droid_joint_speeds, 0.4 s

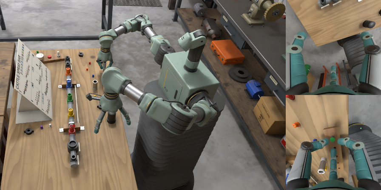R joints 103 97 -109 120 -127 103 42, 296 -502 943, 0 0 -100, -64 77 0, 27, tips 0 -21 147, 19 11 147, -19 11 147. L joints 127 27 -105 90 -95 114 -68, 481 127 1212, 0 0 -100, 0 -100 0, 142, tips 0 82 147, 71 -41 147, -71 -41 147. Torso joints 396. Base. Camera 768 855 2154, -36 -61 -70, -91 39 13

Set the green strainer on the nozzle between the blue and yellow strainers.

[-0.04, 0.00, -0.05, -0.04, 0.02, -0.11, 0.02, 0.81, 0.000, 0.000, 0.000, 0.000, 0.000, 0.000, 0.000, 0.000, 0.000, 0.00, 0.00, 0.00, 0.00, 0.00, 0.00, 0.00, 0.00, 0.000, 0.000, 0.000, 0.000, 0.000, 0.000, 0.000, 0.000, 0.000, 0.000, 0.000, 0.000, 0.000]
